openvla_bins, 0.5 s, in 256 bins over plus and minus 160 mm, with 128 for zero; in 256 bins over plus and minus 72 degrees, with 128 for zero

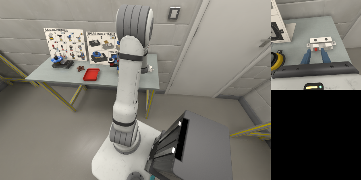R 70 -201 859, 8 -22 97, 100 7 -7, 35. Base. Head -62 52. Camera 632, 0 -62 -79

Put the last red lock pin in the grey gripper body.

129 133 151 123 127 129 81 128 128 128 128 128
